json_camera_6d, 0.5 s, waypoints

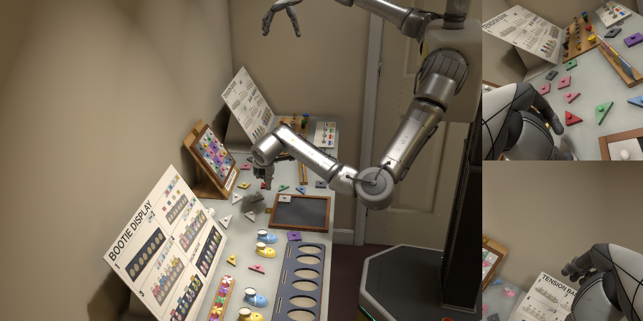R 148 -468 1617, 1 87 49, -94 -15 29, 104, tips 9 -10 133, 25 112 135, 7 113 135, -11 113 131. L 90 84 1557, 6 85 52, 15 50 -85, 14, tips 16 -29 122, 18 -73 124, 7 -47 79, -11 -43 71. Camera 880, -6 -88 -47
{"right": {"position": [0.148, -0.468, 1.617], "rotation": [-0.331, 0.464, -0.821, -0.943, -0.152, 0.295], "gripper": 0.104, "thumb": [0.009, -0.010, 0.133], "index": [0.025, 0.112, 0.135], "middle": [0.007, 0.113, 0.135], "ring": [-0.011, 0.113, 0.131]}, "left": {"position": [0.090, 0.084, 1.557], "rotation": [0.986, -0.135, 0.099, 0.154, 0.505, -0.849], "gripper": 0.014, "thumb": [0.016, -0.029, 0.122], "index": [0.018, -0.073, 0.124], "middle": [0.007, -0.047, 0.079], "ring": [-0.011, -0.043, 0.071]}}

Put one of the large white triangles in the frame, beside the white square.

{"right": {"position": [0.148, -0.468, 1.617], "rotation": [-0.331, 0.465, -0.821, -0.943, -0.152, 0.295], "gripper": 0.104, "thumb": [0.009, -0.010, 0.133], "index": [0.025, 0.112, 0.135], "middle": [0.007, 0.113, 0.135], "ring": [-0.011, 0.113, 0.131]}, "left": {"position": [0.060, 0.109, 1.583], "rotation": [0.771, -0.341, 0.538, 0.636, 0.380, -0.671], "gripper": 0.014, "thumb": [0.016, -0.030, 0.122], "index": [0.018, -0.072, 0.124], "middle": [0.007, -0.047, 0.079], "ring": [-0.011, -0.043, 0.071]}}
